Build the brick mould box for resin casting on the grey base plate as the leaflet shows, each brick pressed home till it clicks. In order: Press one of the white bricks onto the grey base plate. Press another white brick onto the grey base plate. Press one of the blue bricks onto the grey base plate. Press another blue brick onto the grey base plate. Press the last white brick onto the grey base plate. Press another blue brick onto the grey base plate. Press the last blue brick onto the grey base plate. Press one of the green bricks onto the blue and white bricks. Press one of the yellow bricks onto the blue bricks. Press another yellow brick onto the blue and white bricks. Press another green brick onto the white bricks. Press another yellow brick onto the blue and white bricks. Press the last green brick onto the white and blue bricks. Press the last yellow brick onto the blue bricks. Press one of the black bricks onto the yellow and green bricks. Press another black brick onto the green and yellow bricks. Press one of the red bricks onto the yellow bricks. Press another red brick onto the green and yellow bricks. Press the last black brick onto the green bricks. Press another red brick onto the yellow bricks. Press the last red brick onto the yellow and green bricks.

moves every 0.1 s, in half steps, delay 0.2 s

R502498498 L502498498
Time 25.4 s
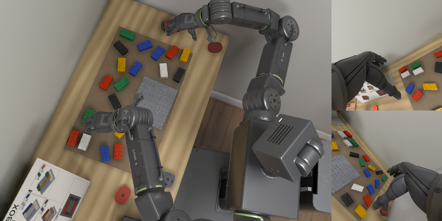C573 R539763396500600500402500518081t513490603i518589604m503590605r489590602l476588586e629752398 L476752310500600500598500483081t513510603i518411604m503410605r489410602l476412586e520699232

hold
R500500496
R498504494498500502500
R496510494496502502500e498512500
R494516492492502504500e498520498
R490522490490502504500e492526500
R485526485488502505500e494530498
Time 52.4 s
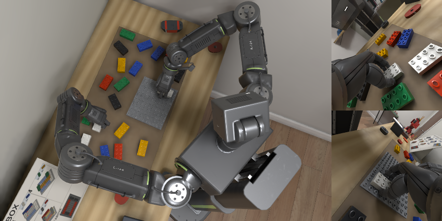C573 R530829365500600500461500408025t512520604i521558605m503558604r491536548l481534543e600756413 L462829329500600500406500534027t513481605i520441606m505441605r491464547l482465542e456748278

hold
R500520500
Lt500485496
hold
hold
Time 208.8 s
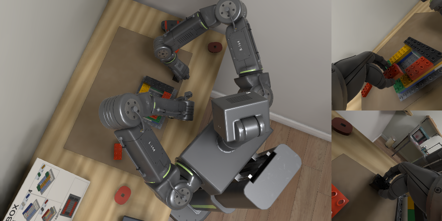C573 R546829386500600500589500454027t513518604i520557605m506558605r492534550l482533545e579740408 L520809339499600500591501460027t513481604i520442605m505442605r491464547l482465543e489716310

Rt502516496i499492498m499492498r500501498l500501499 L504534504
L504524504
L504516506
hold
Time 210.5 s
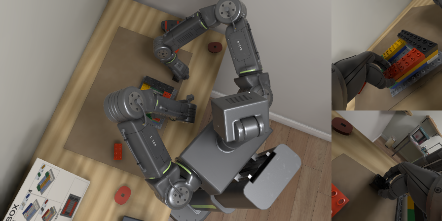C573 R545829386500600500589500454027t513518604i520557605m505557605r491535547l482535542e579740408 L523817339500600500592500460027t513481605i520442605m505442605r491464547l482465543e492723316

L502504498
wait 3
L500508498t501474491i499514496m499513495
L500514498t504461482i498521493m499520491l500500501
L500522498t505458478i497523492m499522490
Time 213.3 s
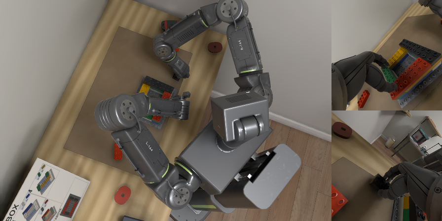C573 R545823387499600500589500454027t513518604i520557605m505557605r491535547l482535542e580736408 L517810343500600500584500446052t513493604i519429605m504429605r491466554l482467547e487716308

R481440475500538498500e507464484 L454498492502552500500e416526420
R472456465500544498500e500478490 L454500490500550500500l500500501e416534414
R464472454500546500500e496494496 L455500486500550500500e430526411
R460482448500548500500e496514506 L457500482500550500500e436524403
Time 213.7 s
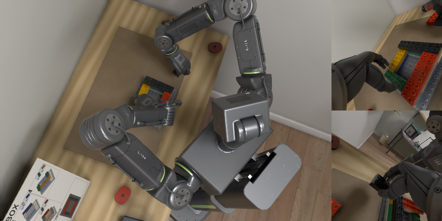C573 R544809384500600500581500441027t513518604i520557605m505557605r491535547l482535542e582724404 L509810342500600500565500424051t512493604i520429605m505429605r491466555l482468549e477715297

R458492446500548500500e499532516 L459498478502550500500l500499501e437536393
R456496446500550500500e501544520 L461500476502550500500e437550385
R456500446500550500500e501548520 L461500474502550500500e446556381
R456500446500550500500e501548520 L463500470500550500500e457554384
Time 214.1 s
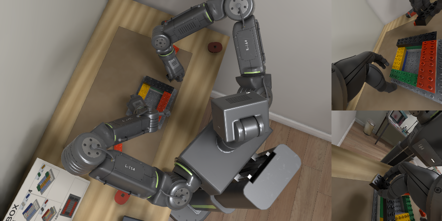C573 R537807376500600500562500421027t513518604i520557605m505557605r491535547l482535542e582725404 L502809340500600500540500408051t512493604i520429605m505429605r491466555l482468550e466720281

R458500446498548500500e499548518 L466498466500550500500e471548389
R458500446498548502500e497548516 L470500465500552500500e483540397
R458500446498548502500e497546514 L472500463500552500500e492534406
R458500446500550502500e494542510 L474500463500552500500e500526416
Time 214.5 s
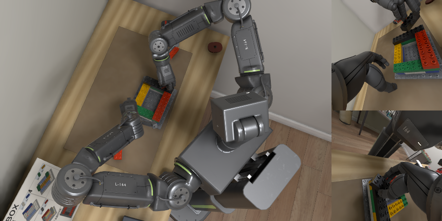C573 R529806367501600500537500407027t513518604i520557605m505557605r491535547l482535542e582732407 L495810335501600500512500401051t512493604i520429605m505429605r491466555l482467550e458728261

R458500446500550500500 L476498461500550500500e503524426
R456500446500550502500 L478498461502550502500e505526432
R456500446500548502500 L480498459502552502500e505536438
R456500446500548502500 L482500459502552500500e503550438
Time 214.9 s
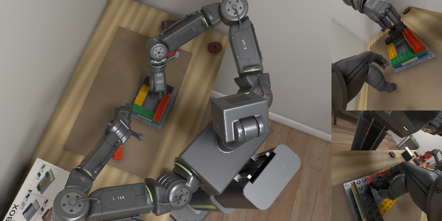C573 R522806358501600500510500400027t513518604i520557605m505557605r491535547l482535542e581738408 L491810328501600499482499402051t512493604i520429605m505429605r491466555l482467550e457734246

R458502446500548502500 L484500457500552500500e503562442
R460504448500548502500 L486498457500552500500e504562452
R464508452498544502500t500516496m500493497r500501500 L488498455500552500500
R470512459498538502500 L490500455500552500500
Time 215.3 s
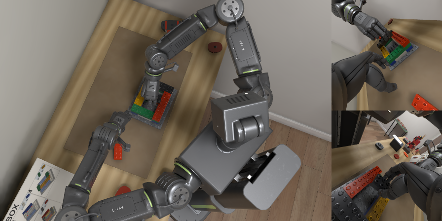C573 R515807349501600500482501402027t513518604i520557605m505557605r491535547l482535542e576735406 L487810321500600500455500411051t512493604i520429605m505429605r491466555l482467550e458741234

R474516465 L490504455500552500500
R479518469500512502500 L490508455500552500500
R487526479 L490512457500552500500
R495536488 L492514460500552500500
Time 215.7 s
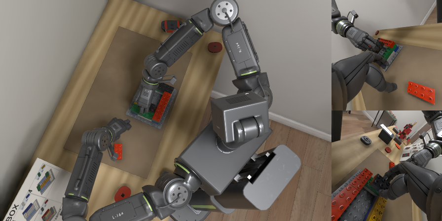C573 R509809342501600499463500407027t512518604i520557605m505557605r491536547l482535542e570731402 L485810314500600500431500428051t512493604i520429605m505429605r491466555l482467550e460748228

R504538494 L494518460500552500500
R510534496500500500500 L496522462500552502500
R512524497 L496528466500552502500
R510516496 L498532468498550500500e489500526
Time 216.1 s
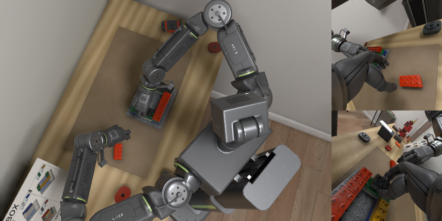C573 R508814340500600499462500408027t512518604i520557605m505557605r491536547l482535542e566733401 L483813307501600500412501452051t512493604i520429605m505429605r491466555l482467550e460751227

L497534474498550500500
L499536478500550500500
L501536486500544502500
L502530490500536502500
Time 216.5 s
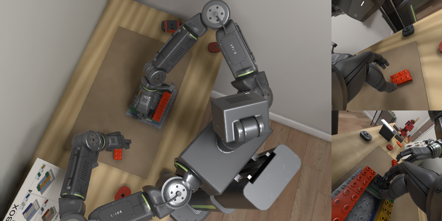C573 R509817339501600500462500408027t512518604i520557605m505557605r491536547l482535542e565734401 L483818302501600500402501480051t512493604i520429605m505429605r491466555l482467550e459752229

L502518496500524502500
Rt503516496 L502508498500512500500
hold
hold
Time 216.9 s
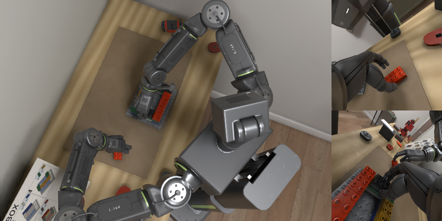C573 R509817339500600500462500408027t512518604i520557605m505557605r491536547l482535542e565734401 L482823300500600500400500500051t512493604i520429605m505429605r491466555l482467550e457753234

hold
R506500498500502500500 L502516500t500494500i500505500m501505500
R508498498500506500500 L502532502
R508500498 L502534502t500494500i500505500m500505500
R506502498 L502524502500500502500t500495500i500505500m500505500
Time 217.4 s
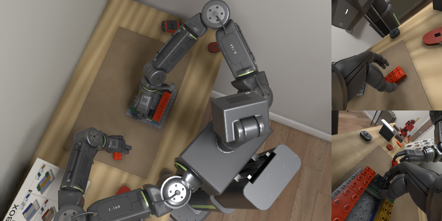C573 R509817339500600500462500408027t513518604i520557605m505557605r491536547l482535542e565734401 L482824300500600500400500500050t512492604i520430605m505430605r491466555l482467550e456753235

R506502498 L502512500i500505500m500505500
R506504498 Lt500496500i500505500m500505500
Lt500497500i500505500m500505500
Lt500496500i500505500m500505500
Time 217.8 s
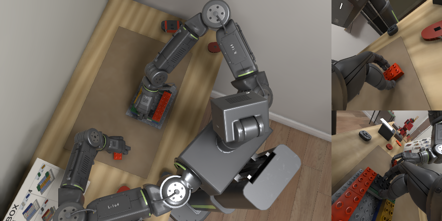C573 R510817339500600500460500409027t513518604i520557605m505557605r491536547l482535542e565732400 L482829300500600500400500500036t513485604i520436605m505437605r491466555l482467550e456755237

Li500505500m500505500
Lt500500501i500501500m500501500
Lt500494499i500502499m500502499
Lt501487498i499504499m500504498r500500497l501500498
Lt501484496i499506498m500506497
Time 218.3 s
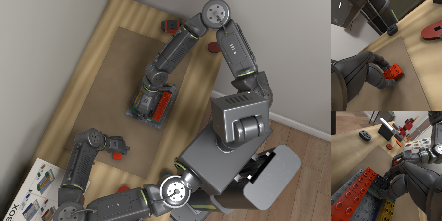C573 R510817339500600500459500409027t512518604i520557605m505557605r491536547l482535542e565732400 L482829300500600500400500500029t513484605i520442606m505442606r491466555l482467550e456755237

Li499507499m499507498
Lt501485496i499509498m499509497r500500498l501500498
Lm499509498r500500498
R504506500t505528491i498487496m500488496r500500501l500500501 Lr500500498l500500498
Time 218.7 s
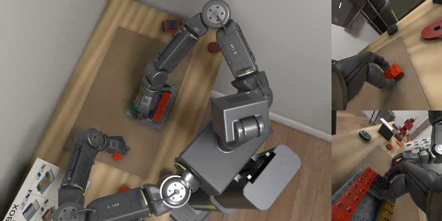C573 R510817339500600500459500409027t512518604i520557605m505557605r491536547l482535542e565732400 L482829300500600500400500500027t513481604i520441605m506441605r491466553l482467548e456755237

R504512500t507541481i497479492m499481492 Lm500508498r500500498l500500498
R504518500t507544477i497477491m499479490
R504524500m499478490 Lr500499498l500499498
R504528500r500500499 L502500500
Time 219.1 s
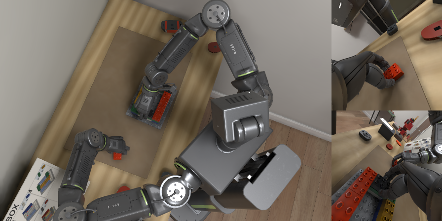C573 R510817339500600500459500409026t512519604i519557605m505557605r491536547l481535543e565733400 L482829300500600500400500500027t513482604i520442605m505442605r491466551l482467546e456755237

R502530500t507543478m500478490
Lr500499498l500499499
hold
hold
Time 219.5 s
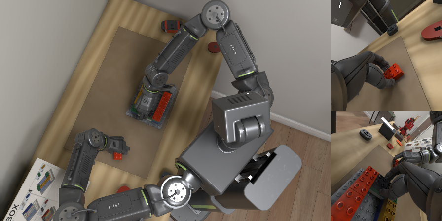C573 R510819339500600500460500409025t512519604i517556605m504556604r491536547l481535543e564734400 L483829300500600500400500500027t513482604i520442605m505442605r492466549l482466544e456755237

hold
R500508500t503525492i501488496m504489496
R500500500t499500500i500500501m501500500
R500498500t500499500i500501500m499501500
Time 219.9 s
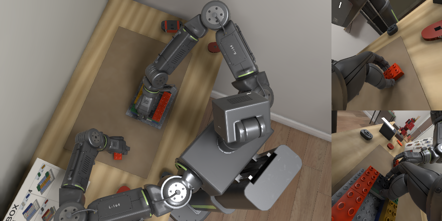C573 R510820339500600500460500408025t511518604i516556605m500556604r491536547l481535543e564734400 L483829300500600500400500500027t512482604i520442605m505442605r492465547l482465543e456755237

R502496500t500499500i499502500m498501500
R502490500t500499500i499502500m499502500
R502480500t500499500i499503500m499502500
R502460500t501493499i501509500m500510500r500499503l501499502e514478497 L502490498
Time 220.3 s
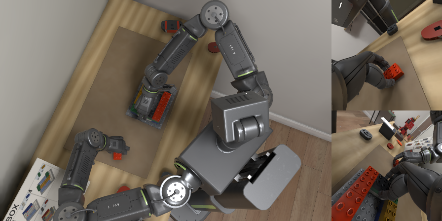C573 R510819339501600500460500409030t511515604i516558605m500558604r491536547l481535543e564734400 L482829300500600500400500500027t512482604i520442605m505442605r492465547l482465543e456755237

R502444504500502500500t501490500i503513500m502513501l500499503 L502478498e502488500
R509448520500512500500t501493500i504509500m503510501r500498506l501498504 L502452500e504480494
R518466541500526500500m505505500l500500503 L504428502500502500500e504468492
R527484563500538500500i502501500m504501500r500500503l500500502e567480521 L509406514500508500500
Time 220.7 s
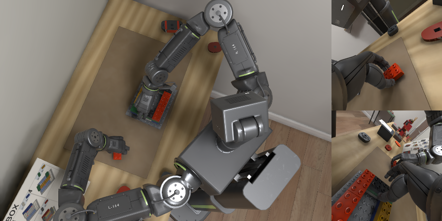C573 R510813339501600500459500409048t512508604i517569605m500569605r491535550l481534545e566731400 L482827300500600500400500500027t513482604i520442605m505442605r492465547l482465543e456755236

R533494574500544500500r500500502 L516398533498516500500
R534498580500548500500t501501500r500500502l500500501e579486520 L529416567498520500500
R534500582500548500500e577484516 L541440598498524500500
R534500582500550500500e578488512 L550470620500524500500
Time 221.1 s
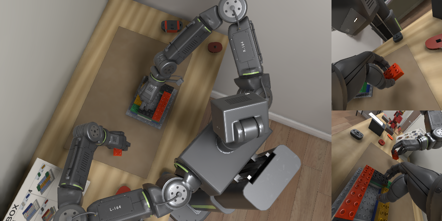C573 R514810349500600500441500420052t512507604i520571605m505571605r492534554l481534548e576726402 L484812303500600500400500506027t513482604i520442605m505442605r492465547l482465543e456749236

R536500582500550500500l501500501e578490510 L556486631500524500500
R536498580500550500500e576494506 L558496635502524500500
R534498578502548500500e574498505 L560500635502526500500
R534498578502548500500l500499501e580516510 L560502635502526498500
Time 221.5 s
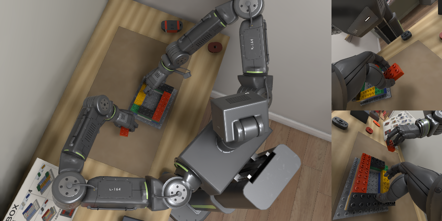C573 R519810363500600499420499440051t513508604i520571605m505571605r492534555l482534549e590724405 L491807323500600499402500519027t513482604i520442605m505442605r492465547l482465543e454743258

R534500580502548498500e585532514 L558502633502524498500
R534500580500550500500e589548514 L554508625502522498500
R532500580500550500500e588558512 L549514610502520500500e564506625
R532500578500550500500e586566508 L538518584e558504597
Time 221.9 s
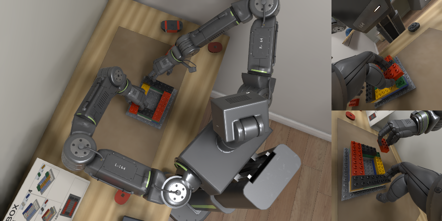C573 R525810377500600499406500465051t513508604i520571605m505571605r492534555l482533550e604726406 L500807346500600499406501534027t513482604i520442605m505442605r492465547l482465543e458744285

R532498578502550498500e582572504 L525520557e543506566
R532498578502550498500e576574500 L513528531
R532498578502550498500e566568495 L505536512
R532500580502550500500e558560491 L502538506502502500500
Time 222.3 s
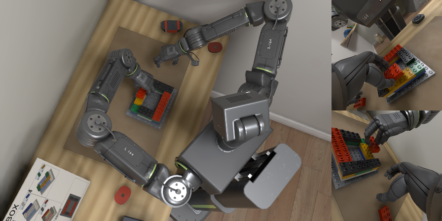C573 R530810391500600499400500493051t513508604i520571605m505571605r492534555l482533550e619736408 L506809360500600499408501540027t513482604i520442605m505442605r492465547l482465543e468745303

R532502580502550500500e553552488 L502534504
R532514576502548500500e541548490 L504526506
R531528570500548500500e524542493 L504516506
R525546557500550500500e510532498
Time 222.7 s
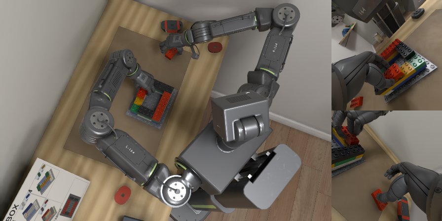C573 R535810405500600499402500522051t513508604i520571605m505571605r492534555l482533550e630747407 L507816361500600499409501541027t513482604i520442605m505442605r492465547l482465543e469748306

R520560543502548498500e494528506 L502504500
R513560527502542500500e488526507
R505550514502532500500e486518509
R502532504502520500500e488512507
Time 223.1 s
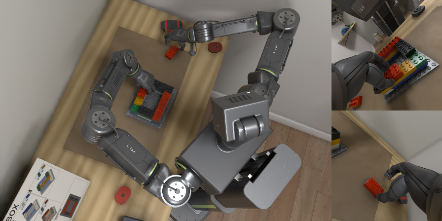C573 R539818414500600499412500548051t513508604i520571605m505571605r492534555l482533550e633753406 L507817362500600499409500541027t513482604i520442605m505443605r492465547l482465543e470750307

hold
hold
R500498496500500500500
hold
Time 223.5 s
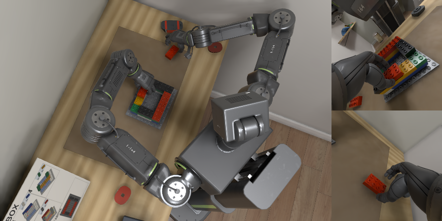C573 R540824416500600500419500558051t513508604i520571605m505571605r492534555l482533550e631756407 L507817362500600499409500541027t513482604i520442605m505443605r492465547l482465543e470750307

hold
R500516496500502500500t500506500i500495500m500495500
R498532494500504500500
R498534494i500495500m500495500
R500526496t500504500i500495500m500495500
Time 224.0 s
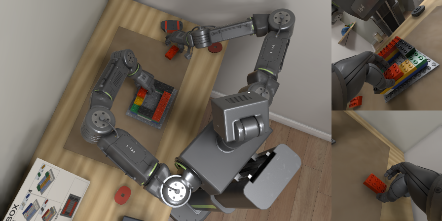C573 R540825416500600500419500559046t513510604i520568605m505569605r492534555l482533550e631756407 L507817362500600499409500541027t513482604i520442605m505443605r492465547l482465543e470750307

Rt500504500i500495500m500495500 L500502496
Rt500504500i500495500m500495500
R500500498t500504500i500495500m500495500 Lt500484496i500507498r500499499
Rt500504500i500495500m500495500 L500504498
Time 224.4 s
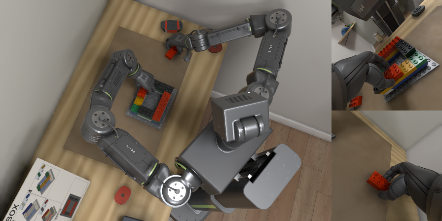C573 R540829415500600499420500560035t513515604i520562605m505563605r492534555l482533550e629757408 L507817362500600500409500541027t513482604i520442605m505443605r492465547l482465543e470750307

Ri500495500m500495500
Rt500501500i500499500m500499500
Rt500508499i500497499m500497499r500500499l501500499
Rt501514497i499495498m500495497r500500497l501500498
Rt501516496i499493498m500494497
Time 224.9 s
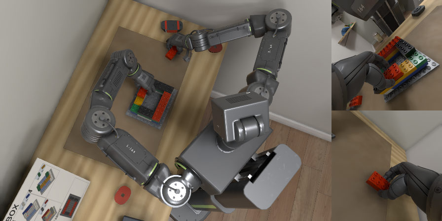C573 R540829415499600500420500560029t513517605i520559606m505559606r492534555l482533550e629758408 L507817362500600500409500541027t513482604i520442605m505443605r492464547l482465543e470750307

Rt501516496i499492498m500492497l501500498
Rm500492498r500500498l501500498
Rr500500498
Rr500500498l500500498 L500506496t502473491i498512497m499513495r500500501
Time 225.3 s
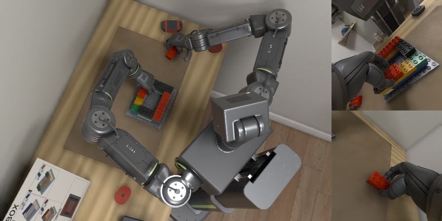C573 R540829415500600500420500560027t513519604i520558605m505558605r492534553l483533548e629758408 L507817362500600500409500541027t513482604i520442605m505443605r492464547l482465543e470750307

L500510496t504460481i497520493m499520490
Rr500500498l500500498 L500518496t505457478i497522492m499522489
L500524498t506457477
L500528498i497522492r500500499
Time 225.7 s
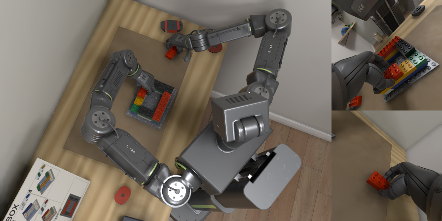C573 R540829415500600500420500560027t513519604i520558605m505558605r492534550l482533546e629758408 L507818362500600500409500541025t512481604i520443605m505443605r492464547l482465543e470750307

Rr500501498l500501499 L500528496500500500500
L500526496i497522491
hold
hold
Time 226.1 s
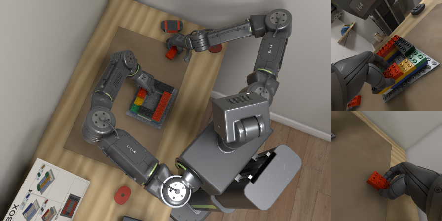C573 R540829415499600500420500560027t513519604i520558605m505558605r492534548l482533544e629757408 L507819362500600500409500541025t513481604i519444605m506444604r492464547l482465543e470751308

hold
R498490498 L500508498t504464486i498516495m498515495
R498478498 L502498498t501487498i499506499m499505499
R498452498 L502496498t500501500i500499500m501500500
R498428496 L502496498i500499500m501499500
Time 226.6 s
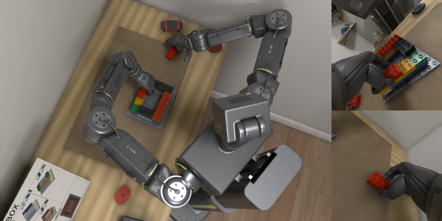C573 R540829415499600500420500560027t513519604i520558605m505558605r492534548l482534544e629758408 L507819362500600500409500541025t513482604i520445604m506445603r492464547l482465543e470752308

R493404486500498500500 L500492498t500501500i500498500m501498500
R484396467500494500500 L500482498t500501500i500498500m500498500e502486500
R463412436500490498500 L500460498t499505499i500494500m500494500r500501501l500500501e502476500
R444440409500488498500 L496440494t499509500i500488501m499488501r500502503l500501503e498464492
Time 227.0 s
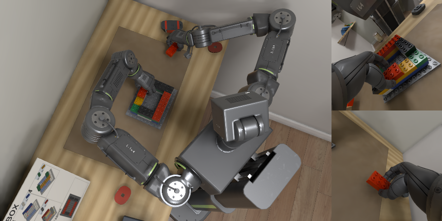C573 R539819415499600500420500560027t513519604i520558605m505558605r492534548l482534544e632756407 L508819363500600500409500541030t513485604i520443605m506443604r492464547l482465543e470751307

R431468389500486498500 L487422477t499508500m499489501r500501505e487454473
R426486378500488500500e383466529 L474418455t500504500i500493500m499492501r500501504l501501504e476448453
R424494374500488500500e367470522 L458436422i500497500l501501503e458456424
R424498372500488500500e357474513 L445460395t500499500r500500502l501501503e447468399
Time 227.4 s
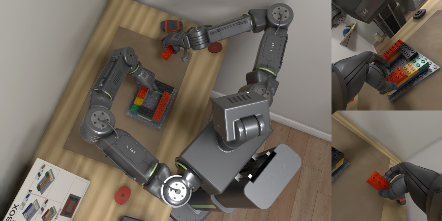C573 R531807402500600500416500555027t513519604i520558605m505558605r492534548l482534544e623750410 L507810362500600500409500541048t513493604i520432606m506432605r492466550l481466545e469746306

R422500372500486500500e350480503 L436482379r500500502e445478383
R422500372500486502500e346484491 L430494371e456472380
R422500374500488502500e343474475 L430498369r500500502l500500501e464474376
R426500376500488502500e346462457 L432500371e472480375
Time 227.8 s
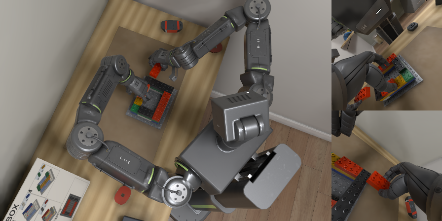C573 R519806382501600500413501549027t513519604i520558605m505558605r492534548l482534544e600745412 L499802347500600500409500541051t513493604i520429606m505429605r492466553l482467549e462739290

R431506385500488500500e355452443 L438500381498498500500e483484385
R439512397500490500500e375466440 L445500395r500500501e493480404
R454516422e406486452 L463500430e499484438
R470520447e435506467 L484500463e501490472
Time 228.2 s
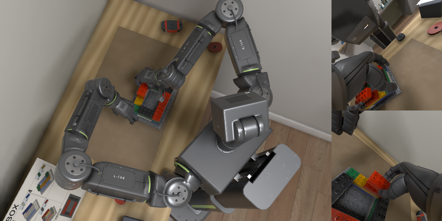C573 R506807361500600500409500542027t513519604i520558605m505558605r492534548l482534544e574739406 L487802326500600501409500540051t513493604i520429606m505429605r492466555l482467550e456735269

R487528471e463518484
R498536490
R506536498500498502500
R512532503
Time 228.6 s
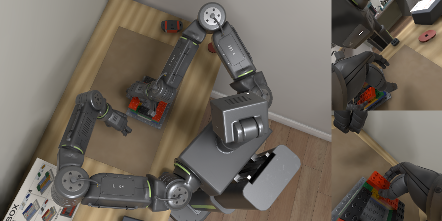C573 R499810350501600500408500540027t513519604i520558605m505558605r492534548l482534544e560738399 L483802317500600500408500540051t513493604i520429606m505429605r492466555l482467550e456733261

R514524503
R514518505
hold
hold
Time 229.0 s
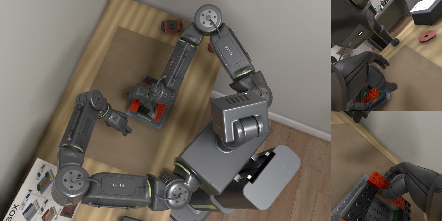C573 R500816350500600500408500539027t513519604i520558605m505558605r492534548l482534544e559742400 L483802317500600500408500540051t513493604i520429606m505429605r492466555l482467550e457733261

R504500500
Rt502515496r500501499l500501499
hold
hold
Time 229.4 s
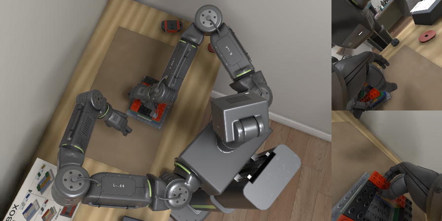C573 R501817350500600500408500539027t513519604i520558605m505558605r492535547l482534543e560743400 L483802317500600500408500540051t513493604i520429606m505429605r492466555l482467550e457733261

hold
hold
R504500500
hold
hold
R502500500
R500502500
hold
R502504502
hold
R502506502
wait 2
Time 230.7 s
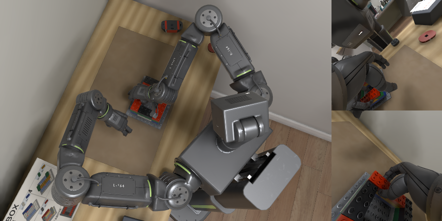C573 R501817351500600500408500539027t513519604i520558605m505558605r492535547l482535543e560743401 L483802317500600500408500540051t513493604i520429606m505429605r492466555l482467550e457733261

hold
R502510500t503526491i499487497m499487495r499501501l500500501
R502516500t505539481i498480493m499481491
R502524500t506543478i497478492m499479490
R502530500i497478492r500500499
R502532500t505542478i497477491m500479490l500500499
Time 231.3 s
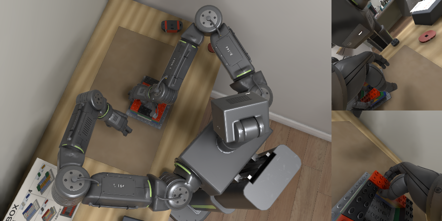C573 R501818351500600500408500539025t513520604i521557605m505557605r491536548l482535544e560744401 L483802317500600500408500540051t513493604i520429606m505429605r492466555l482467550e457733261

R502532502
hold
hold
hold
